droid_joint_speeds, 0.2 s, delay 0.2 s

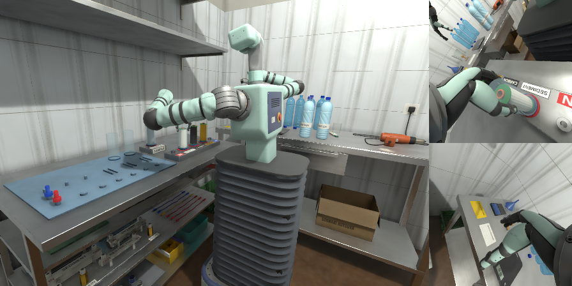R joints 110 139 -80 135 -140 118 -145, 269 -505 314, 0 -1 -100, 50 -87 1, 81, tips 13 -10 103, 18 89 104, 3 90 105. L joints 72 34 -48 89 135 -103 -22, 445 16 153, 0 0 -100, 48 88 0, 50, tips 15 -7 104, 21 -69 105, 6 -70 105. Torso joints 254. Base. Camera -303 924 393, 49 -83 -26, -86 -51 3

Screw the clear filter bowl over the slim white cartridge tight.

[0.00, 0.00, 0.00, 0.00, 0.00, 0.00, 0.00, 0.00, 0.000, 0.000, 0.000, 0.000, 0.000, 0.000, 0.000, 0.000, 0.000, 0.39, -0.32, -0.38, -0.61, 0.90, -1.08, -0.69, 0.56, 0.000, 0.000, 0.000, 0.000, 0.000, 0.000, 0.000, 0.000, 0.000, 0.000, 0.000, 0.000, 0.00]
